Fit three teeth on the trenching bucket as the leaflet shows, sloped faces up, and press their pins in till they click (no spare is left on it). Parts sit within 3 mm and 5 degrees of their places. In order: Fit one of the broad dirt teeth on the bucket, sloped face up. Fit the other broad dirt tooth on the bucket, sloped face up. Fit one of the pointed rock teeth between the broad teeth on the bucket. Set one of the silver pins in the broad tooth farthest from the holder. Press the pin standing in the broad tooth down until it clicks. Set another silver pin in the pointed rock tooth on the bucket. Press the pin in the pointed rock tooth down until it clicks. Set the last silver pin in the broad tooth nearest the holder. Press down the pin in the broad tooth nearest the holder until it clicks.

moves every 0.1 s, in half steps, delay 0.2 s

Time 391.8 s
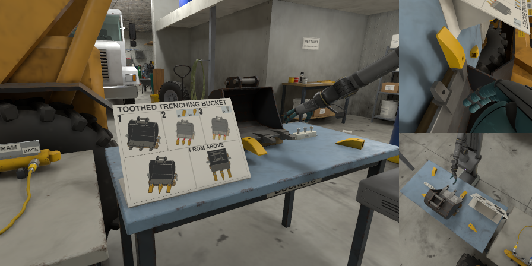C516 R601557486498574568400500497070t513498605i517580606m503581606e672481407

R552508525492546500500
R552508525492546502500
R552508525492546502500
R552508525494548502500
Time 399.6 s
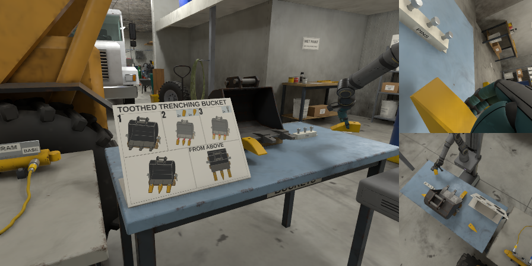C516 R669567513537593495515500599039t514514605i517565605m503565605e674484427

R461462478500454500500
R461460478500454500500
R461462478500456500500
R461462478498456501500
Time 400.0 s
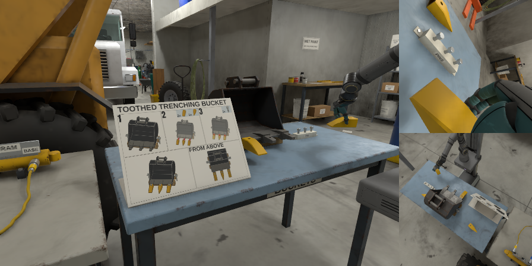C516 R663561510538593504490499599039t513514605i517565605m503565605e674482416

R461462478498456501500
R463460477500456500500
R463462477500456500500
R463468477500454500500
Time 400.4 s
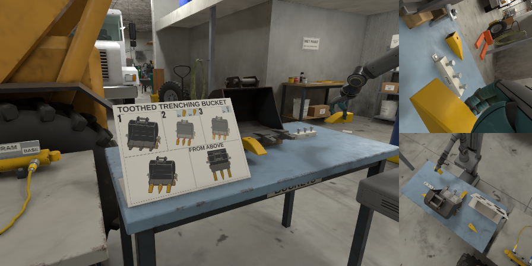C516 R655554505535592516460500591039t513514605i517565605m503565605e675481407

R461482478500454500500
R461494478500454500500
R463508477498456501500
R463516479498456501500t500537486i500475493
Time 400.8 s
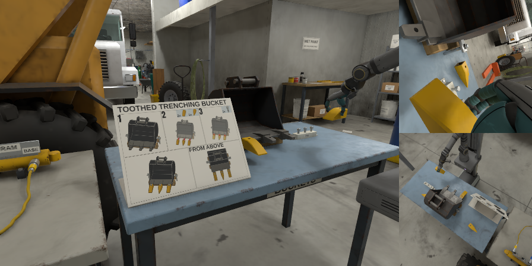C516 R648552502530592524438500578039t513514605i517565605m503565605e677481402

R463522479500454500500
R463524479500454500500
R463522479500454500500
R465522476500454500500
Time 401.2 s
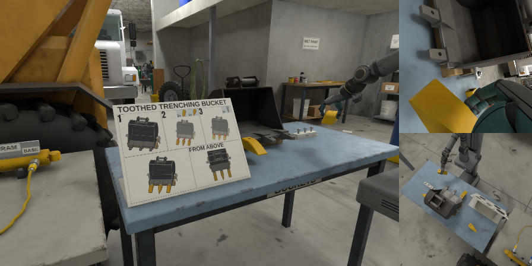C516 R640557498521593532416500555039t511514604i518565605m504566605e680481404

R463522477500454500500
R463522479500454500500
R463522479500454500500
R465522478500454500500
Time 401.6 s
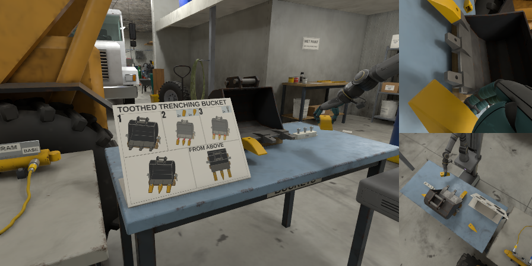C516 R634561494513593536405500532039t511514604i518565605m504566605e681481407

R465522478500454500500t504537486
R463522479500456500500
R464522481500456500500
R463524479498454501500
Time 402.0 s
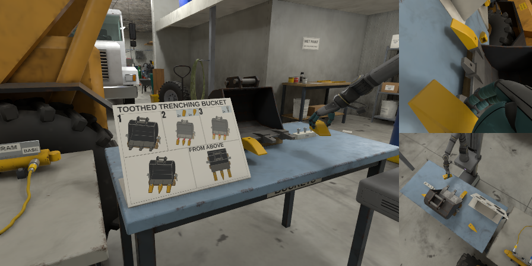C516 R627566490502593538400501504039t511514604i518565605m504566605e677481412

R465522478500454500500
R466522480501456502500
R466524482501458502500
R467528486498460501500t505537486m499485496
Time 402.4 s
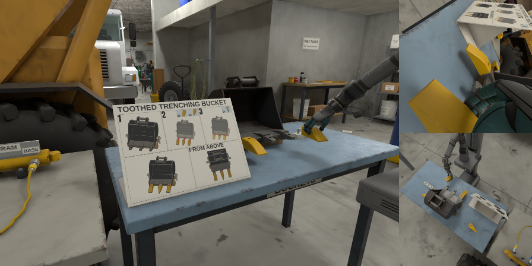C516 R620571486491593537403501476039t511514604i518565605m504566605e670482417

R472536495500470500500e464518543
R479542506500482500500e468520544
R489530507500492500500
R497512503500496500500
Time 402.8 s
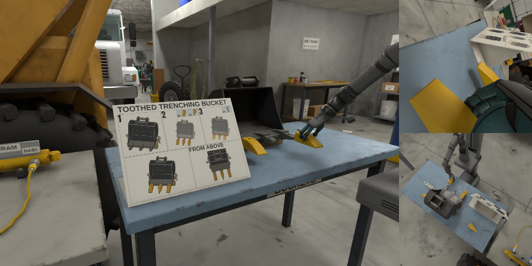C516 R614578485484593534410500457039t513514605i517565605m502565605e663485425

hold
hold
hold
hold
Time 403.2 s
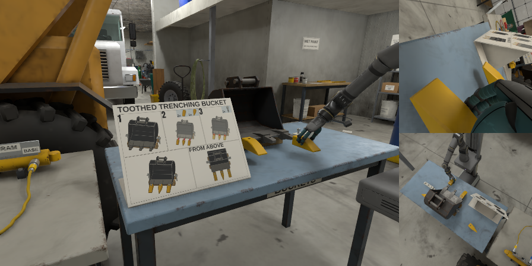C516 R613580486484593534411500455039t513514605i517565605m502565605e662486427

hold
hold
R502492499
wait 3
R496494509501498498500t501537486i500475493m501487496
R491494521
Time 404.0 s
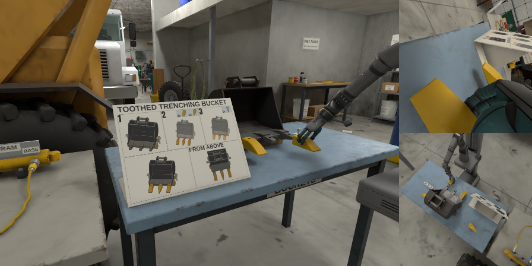C516 R613580486484593534411500455039t513514605i517565605m502565605e662486427

R486494533501498498500
R484494540
R481494543
R480494541
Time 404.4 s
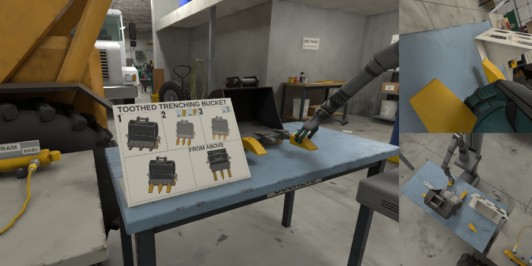C516 R611580491485593534411502454039t513514605i518565605m503566605e659488430

R483494538
R486494533
R489494528
R490494524
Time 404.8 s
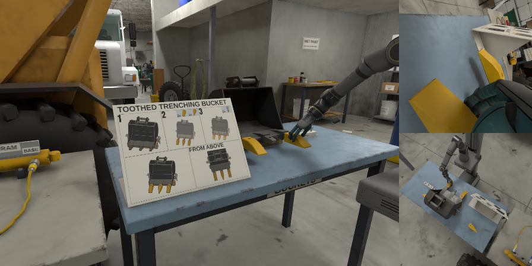C516 R607580498485593534411502454039t512514605i518565605m503566605e655491434

R494494514
hold
hold
hold
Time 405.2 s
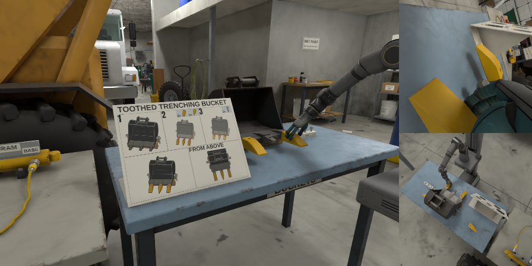C516 R606580501485593534411502454039t514514605i519565605m503566605e654493436

R501500504t499520496i499487498m500493499
R502498501t499500500i499500500m500499500
Rt500499500i500501500m500501500
Rt500499500i500502500m500502500
Rt500499500i500502500m500502500
Rt500498500i500502500m500502500
Rt499491500i500508500m500508500
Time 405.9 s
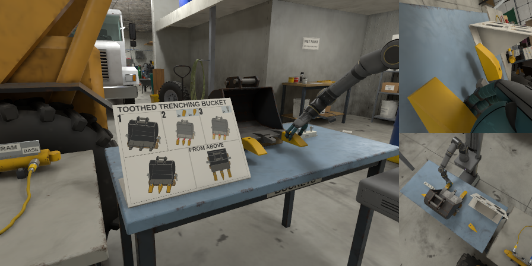C516 R606580501484593534411502454045t514511605i519568606m503568605e654493436

Rt499488500i500512500m500513500
Rt499488500i499512500m500513500
Ri499506500m500507500
Rm501501500
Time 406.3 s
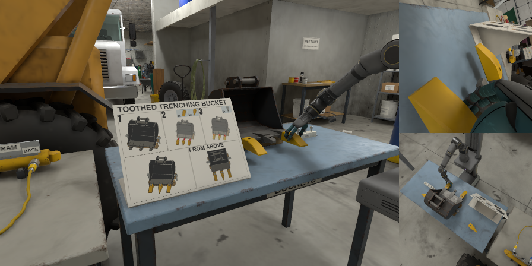C516 R606580501485593534411502454066t513501605i518579606m503579606e654493436

R502496499
R504474493
R509448487t500501500
R512436484495506497500
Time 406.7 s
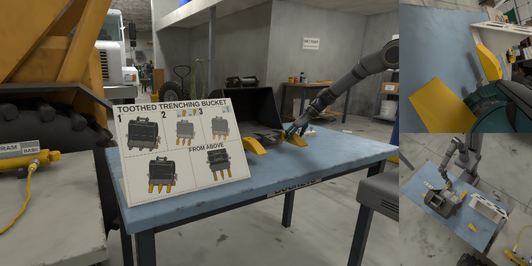C516 R606579500485593534411502454071t513497605i518581606m504581606e655492435

R517442487491514496500
R519458493486522495500
R524468496484528494500
R524474496479532493500
